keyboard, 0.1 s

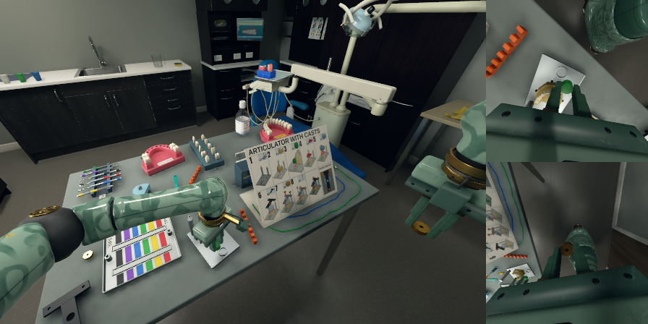R 335 313 220, 0 100 0, 60 0 -80, 23. L -80 550 323, -2 100 -1, -57 -2 -82, 21. Base. Head 3 37. Camera 623, 0 60 80, 100 0 0

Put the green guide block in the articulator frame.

R> x8 L> d2 f8 w1 x5
